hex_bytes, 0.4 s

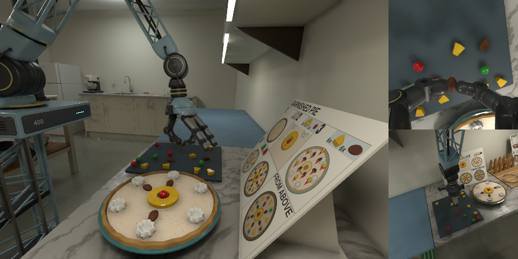R -37 223 633, 9 99 -5, 85 -11 -51, 10, tips 0 -19 158, 30 115 165, 0 14 160, -30 115 164. Camera 305, 1 25 97, 100 -3 0

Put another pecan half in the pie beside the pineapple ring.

4A2AC779D8017A0B81FFF800800800800800800800800800800800800
